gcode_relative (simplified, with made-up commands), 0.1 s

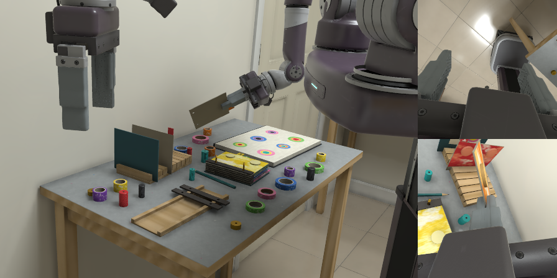R 323 -419 189, 85 26 -46, 52 -55 65, 1. L 466 338 361, 0 0 -100, 0 -100 0, 94. Base. Camera 284 873 515, 6 -95 -32, -99 -8 6

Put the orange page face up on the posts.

T1 G91 G1 X-3.0 Y1.7 Z-4.4 A-2.7 B-4.3 C5.2 S0.0
